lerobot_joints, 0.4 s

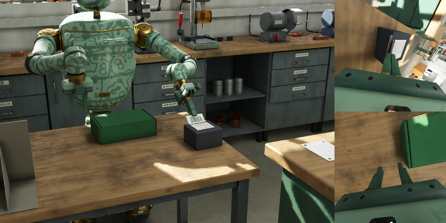R joints 88 20 -61 60 128 -143 -92, 608 -191 156, -14 0 -99, -6 100 1, 40. L joints 68 36 -57 84 52 -78 -20, 710 260 104, 71 7 -70, 70 5 71, 0. Torso joints 258. Base. Camera 2147 -378 644, -89 32 -32, 35 94 -2
{"right_j1.pos": 88.4, "right_j2.pos": 20.2, "right_j3.pos": -61.4, "right_j4.pos": 59.8, "right_j5.pos": 127.8, "right_j6.pos": -143.0, "right_j7.pos": -92.3, "right_grip.pos": 36, "left_j1.pos": 68.2, "left_j2.pos": 35.8, "left_j3.pos": -57.4, "left_j4.pos": 84.0, "left_j5.pos": 51.5, "left_j6.pos": -77.9, "left_j7.pos": -19.6, "left_grip.pos": 0, "t1.pos": 258.3, "forward.pos": 0.0, "left.pos": 0.0, "turn_left.pos": 0.0}

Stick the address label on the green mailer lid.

{"right_j1.pos": 88.3, "right_j2.pos": 20.2, "right_j3.pos": -61.3, "right_j4.pos": 59.7, "right_j5.pos": 127.8, "right_j6.pos": -143.0, "right_j7.pos": -92.3, "right_grip.pos": 36, "left_j1.pos": 72.8, "left_j2.pos": 34.9, "left_j3.pos": -55.8, "left_j4.pos": 82.8, "left_j5.pos": 56.7, "left_j6.pos": -82.8, "left_j7.pos": -21.2, "left_grip.pos": 0, "t1.pos": 258.4, "forward.pos": 0.2, "left.pos": 0.0, "turn_left.pos": 0.0}
